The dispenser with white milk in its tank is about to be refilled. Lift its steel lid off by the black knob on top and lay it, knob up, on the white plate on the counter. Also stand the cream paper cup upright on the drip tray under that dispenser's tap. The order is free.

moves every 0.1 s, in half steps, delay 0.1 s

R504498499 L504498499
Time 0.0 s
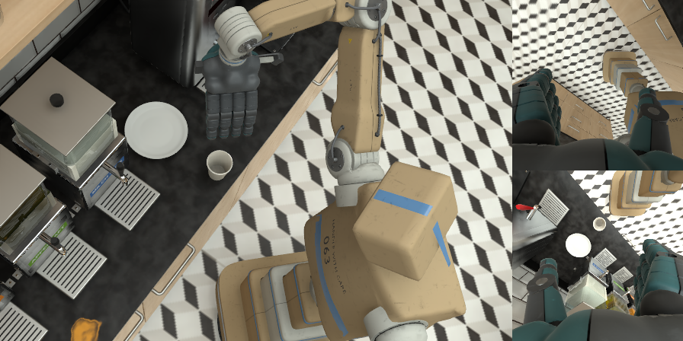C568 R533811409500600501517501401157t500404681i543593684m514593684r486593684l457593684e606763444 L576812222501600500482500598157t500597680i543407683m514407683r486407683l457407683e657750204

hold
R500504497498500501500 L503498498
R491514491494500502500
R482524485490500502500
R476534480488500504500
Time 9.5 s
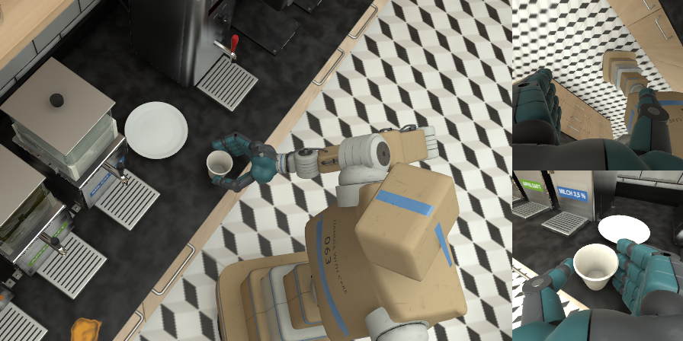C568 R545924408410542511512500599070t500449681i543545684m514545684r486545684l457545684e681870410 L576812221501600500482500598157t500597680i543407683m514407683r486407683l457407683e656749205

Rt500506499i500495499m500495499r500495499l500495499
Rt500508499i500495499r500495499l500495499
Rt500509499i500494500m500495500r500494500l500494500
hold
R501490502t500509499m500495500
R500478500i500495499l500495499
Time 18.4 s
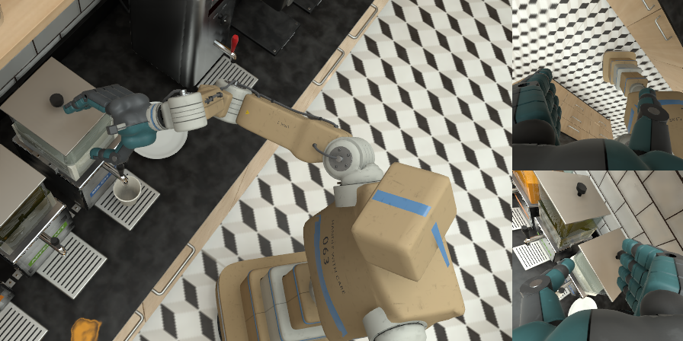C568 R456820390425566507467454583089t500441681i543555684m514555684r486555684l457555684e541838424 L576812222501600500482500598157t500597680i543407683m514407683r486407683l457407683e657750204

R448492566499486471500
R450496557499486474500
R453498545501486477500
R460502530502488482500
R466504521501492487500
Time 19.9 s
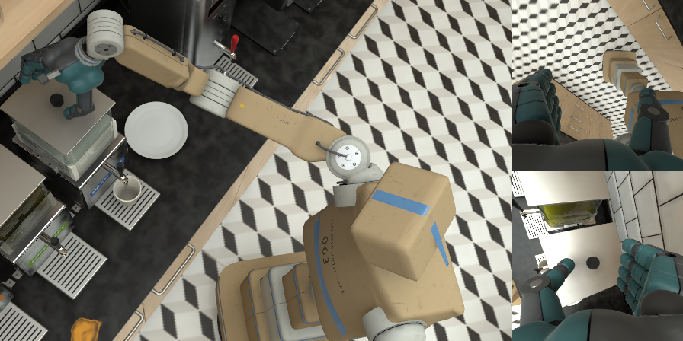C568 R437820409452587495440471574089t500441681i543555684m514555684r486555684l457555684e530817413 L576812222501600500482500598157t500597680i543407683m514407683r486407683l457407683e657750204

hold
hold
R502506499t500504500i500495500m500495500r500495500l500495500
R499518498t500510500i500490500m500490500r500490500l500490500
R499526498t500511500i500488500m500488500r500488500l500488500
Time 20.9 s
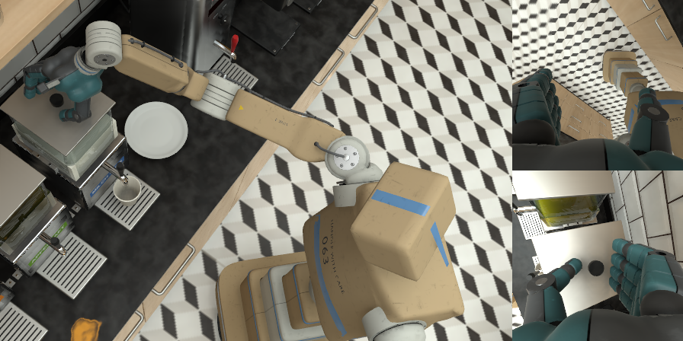C568 R436829408452587495440471574046t500460681i543531684m514531684r486531684l457531684e531823414 L576812222501600500482500598157t500597680i543407683m514407683r486407683l457407683e657750204

R501512502t500512500i500487500m500487500r500487500l500487500
R501512504t500513500i500489500m500489500r500489500l500489500
Rt500512500i500494500m500494500r500500499l500494500
R501508502t500502499i500498499m500498499r500498499l500498499
Rt500506497i500496498m500496498r500496498l500496498
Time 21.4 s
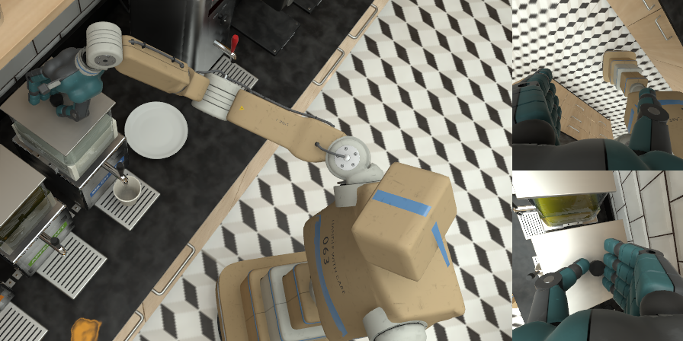C568 R435830408452587495440471574026t500471681i543522684m514522684r486523684l457522684e532824414 L576812222501600500482500598157t500597680i543407683m514407683r486407683l457407683e657750204

Rt500512495i500493497m500493497r500493497l500493497
Rt500515494i500492497m500492497r500492497l500492497
Rt500515495i500492498m500492498r500491498l500492498
Ri500492498m500492498r500492498l500492498
hold
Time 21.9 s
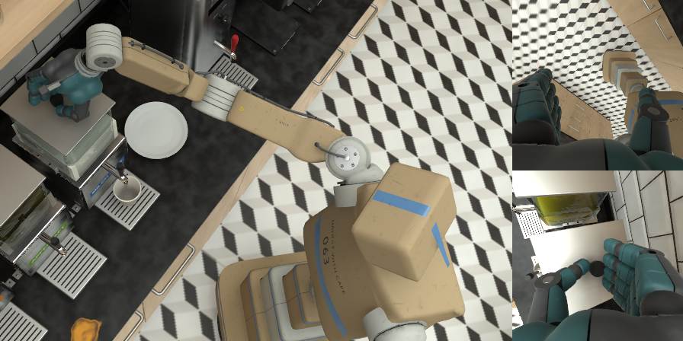C568 R435830408451587496440470574024t500472679i543521683m514521683r486521683l457521683e531824414 L576812221501600500482500598157t500597680i543407683m514407683r486407683l457407683e657750204

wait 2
R503502500
R503500500
R503496500
R503490500
R504484499
R504478499
R507474500
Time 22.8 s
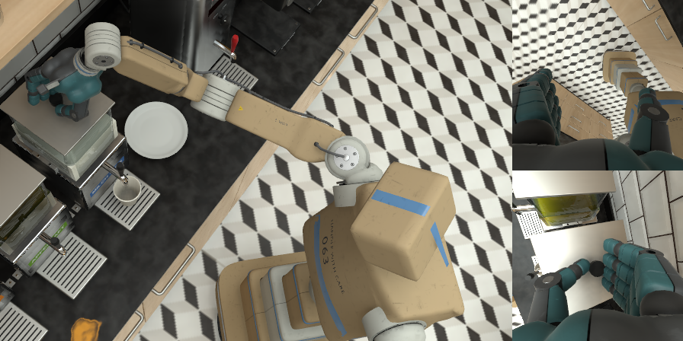C568 R435828409452588496440471574023t500472679i543521683m514521683r486521683l457521683e531822413 L576812222501600500482500598157t500597680i543407683m514407683r486407683l457407683e657750204

R507472500
R506470498t500513496i500493498m500493498r500493498l500493498
Rt500515495
R503492498
hold
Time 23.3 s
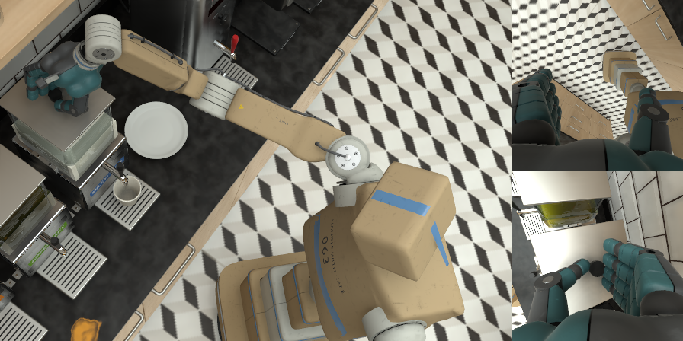C568 R435824409452588495440471574023t500472679i543521683m514521683r486521684l457521683e530819412 L576812222501600500483500598157t500597680i543407683m514407683r486407683l457407683e657750204

hold
hold
hold
R506492498
R506492498
hold
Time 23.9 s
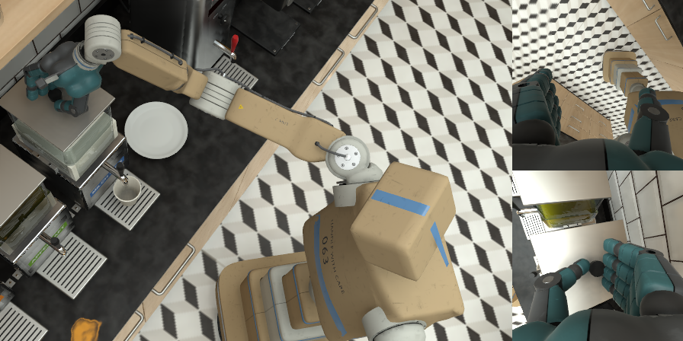C568 R435824409452587495440471574023t500472679i543521684m514521683r486521684l457521683e530819412 L576812222501600500483500598157t500597680i543407683m514407683r486407683l457407683e657750204

hold
R512490504
R522486511
R535484522500500503500
R542486532501498504500
R550486540
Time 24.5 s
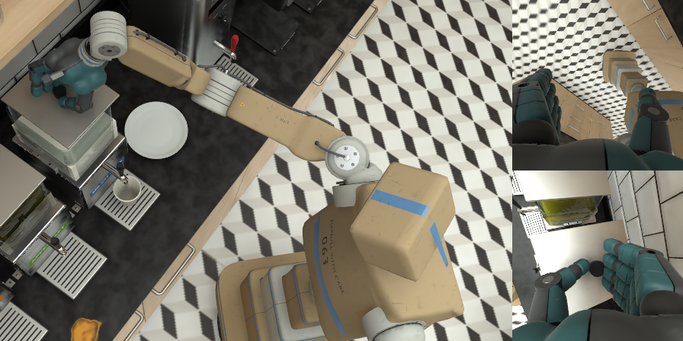C568 R440822412451587496440470574023t500472679i543521684m514521683r486521684l457521683e534821419 L576812222501600500482500598157t500597680i543407683m514407683r486407683l457407683e657751203

R557484550498498501500
R564482560
R570482568499498498500
R572484574
R571490577
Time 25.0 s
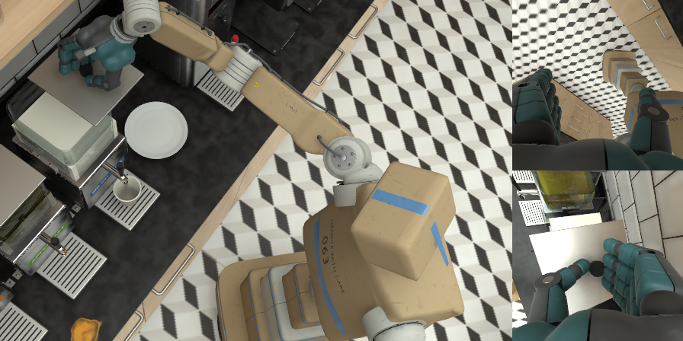C568 R456818428450586495439469573023t500472679i543521684m514521683r486521684l457521683e550818439 L576812222501600500482500598157t500597680i543407683m514407683r486407683l457407683e657750204

R571504580498500497500
R565518579499502496500
R554542567499506496500
R542564553500508497500
R528582536500508497500
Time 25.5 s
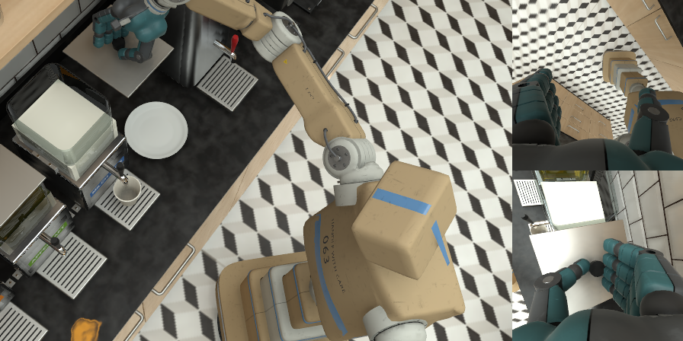C568 R472828449452587496441471575023t500472679i543521684m514521683r486521684l457521683e576811456 L576812222501600500483500598157t500597680i543407683m514407683r486407683l457407683e657750204

R521594522500510497500
R515598511502510499500
R515598504502510499500
R517596500500510500500
R520596498500510500500
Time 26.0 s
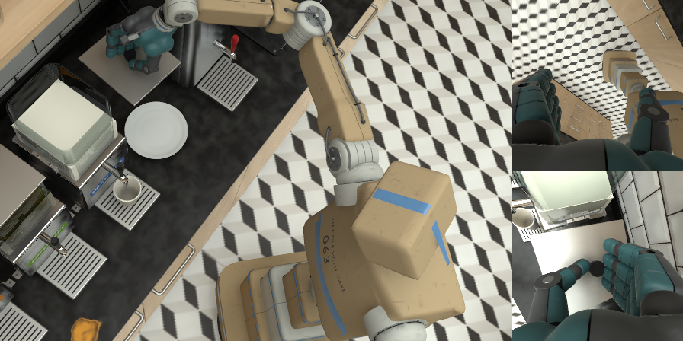C568 R476856453453588501448471580023t500472679i543521684m514521683r486521684l457521683e589809460 L576812222501600500482500598157t500597680i543407683m514407683r486407683l457407683e657750204

R527596493501510502500
R531596488501510502500
R535592483500510500500
R537590476500510500500
R542588470500512500500
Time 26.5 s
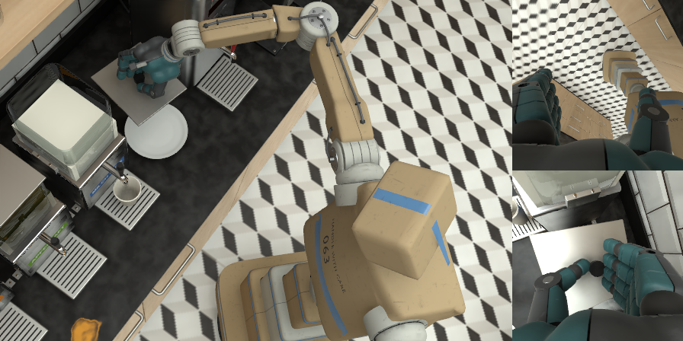C568 R483884450453588506456471585023t500472679i543521684m514521683r486521684l457521683e595816462 L576812222501600500482500598157t500597680i543407683m514407683r486407683l457407683e657750204

R545584466500512500500
R543582464500512500500
R541584464498512501500
R527582469498510501500
R514578478500508500500
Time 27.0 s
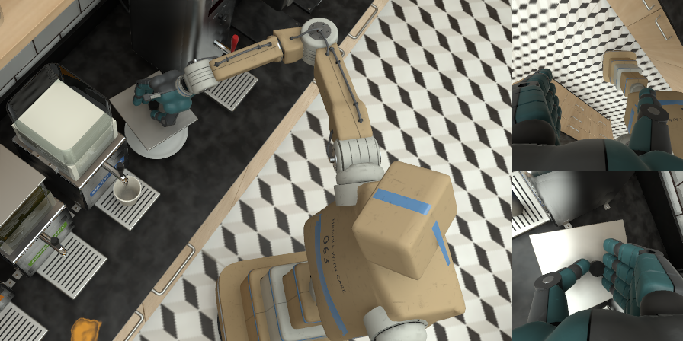C568 R492906442453587511465471589023t500472679i543521684m514521683r486521684l457521683e601840461 L576812222501600500483500598157t500597680i543407683m514407683r486407683l457407683e657750204

R506570484
R500560490500502500500
R501548494
R502536496
R503522498
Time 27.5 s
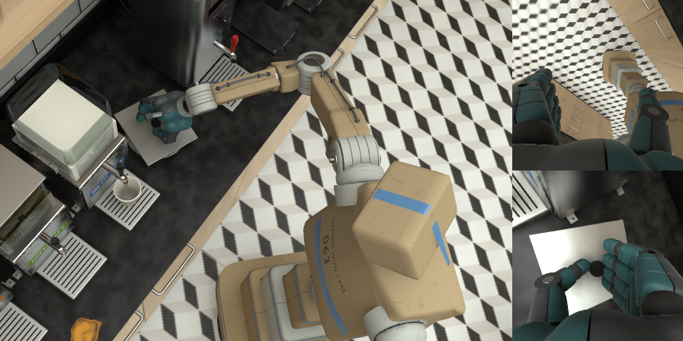C568 R493924439453588512468471590023t500472679i543521684m514521684r486521684l457521684e603861452 L576812222501600500482500598157t500597680i543407683m514407683r486407683l457407683e657750204

R503514498
hold
hold
hold
Rt500511497i500494498m500494498r500494498l500494498
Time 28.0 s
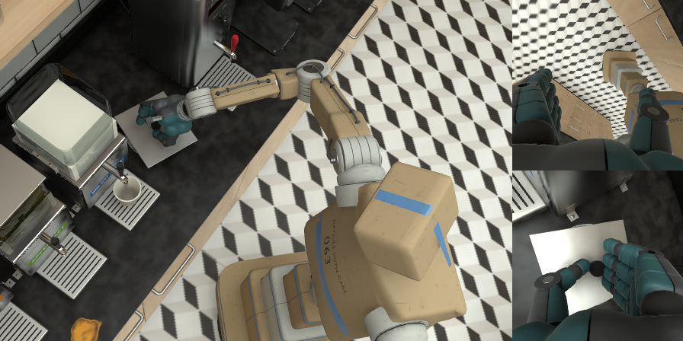C568 R493926439453587513468469590023t500472679i543521684m514521684r486521684l457521683e603863451 L576812222501600500482500598157t500597680i543407683m514407683r486407683l457407683e657749205

Rt500504499i500498499m500498499r500498499l500498499
Rt500499500i500501500m500501500r500501500l500501500
R503502500t500498500i500501500m500501500r500501500l500501500
R503500500t500497500i500502500m500502500r500502500l500502500
R503496500t500497500i500502500m500502500r500502500l500502500
R504486499t500493501i500507500m500507500r500507500l500507500
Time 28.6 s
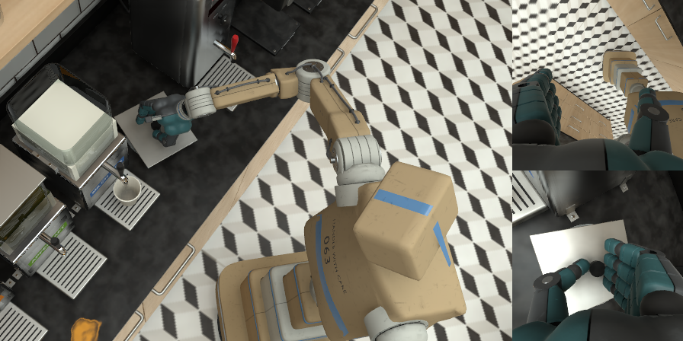C568 R492926439453588512468470590028t500470679i543524684m514524684r486524684l457524684e603863452 L576812222501600500482500598157t500597680i543407683m514407683r486407683l457407683e657749205

R504474499t500485501i500513500m500513500r500514500l500514500
R506456498t500480501i500518500m500518500r500519500l500518500
R510440493501500502500t500482501i500517500m500517500r500518500l500517500
R522430487503500508500t500489501
R537428479504500512500t500496500
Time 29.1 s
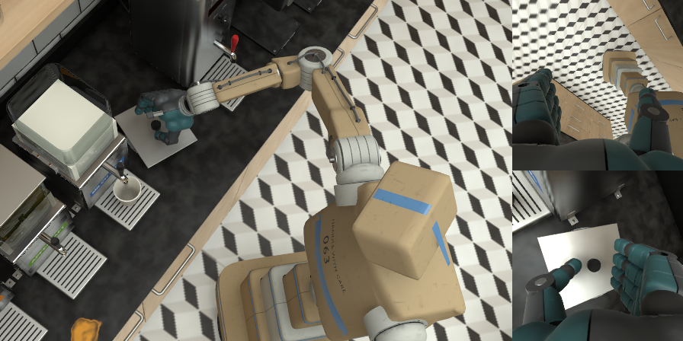C568 R495912437450585514470468590068t500451681i543545684m514545684r486545684l457545684e604849458 L576812222501600500483500598157t500597680i543407683m514407683r486407683l457407683e657750204

R544436472504500517500
R547446469504500519500i500501500m500501500r500501500l500501500
R544456472503500515500
R536466475502498510500
R525474483501498509500
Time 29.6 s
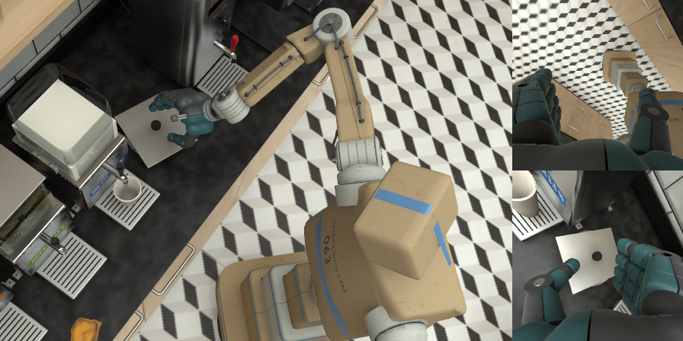C568 R506900430438577516475461588069t500451680i543546684m514546684r486546684l457546684e605813464 L576812222501600500482500598157t500597680i543407683m514407683r486407683l457407683e657749205

R518482487502500506500
R511488492
R508492497500500500500
hold
hold
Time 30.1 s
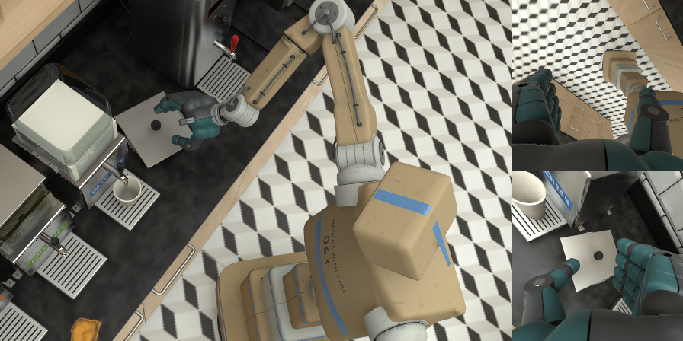C568 R507899429437575517475460588069t500451680i543546684m514546684r486546684l457546684e601801461 L576812222501600500482500598157t500597680i543407683m514407683r486407683l457407683e657749205

R503496500
hold
hold
hold
R504494499
hold
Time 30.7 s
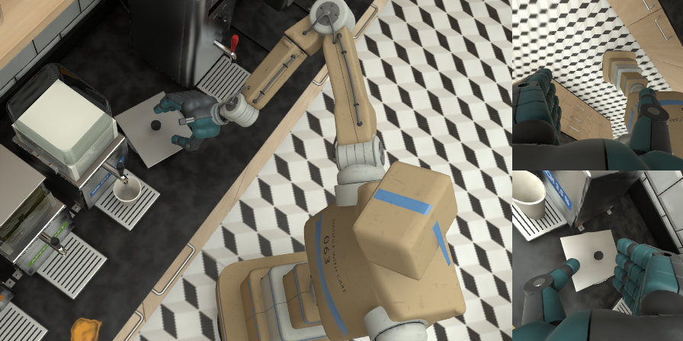C568 R507899429437576517475460588069t500451680i543546684m514546684r486546684l457546684e601803462 L576812222501600500482500598157t500597680i543407683m514407683r486407683l457407683e657749205

hold
hold
hold
hold
hold
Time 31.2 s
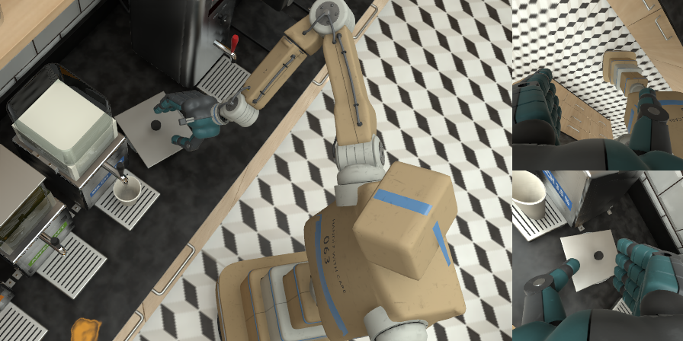C568 R507899429437576517475460588069t500451680i543546684m514546684r486546684l457546684e601803462 L576812222501600500482500598157t500597680i543407683m514407683r486407683l457407683e657749205

hold
hold
hold
hold
hold
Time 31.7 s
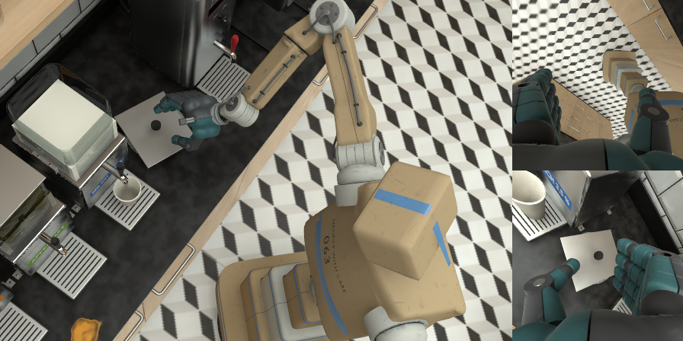C568 R507899429437576517475460588069t500451680i543546684m514546684r486546684l457546684e601803462 L576812222501600500482500598157t500597680i543407683m514407683r486407683l457407683e657749205

done
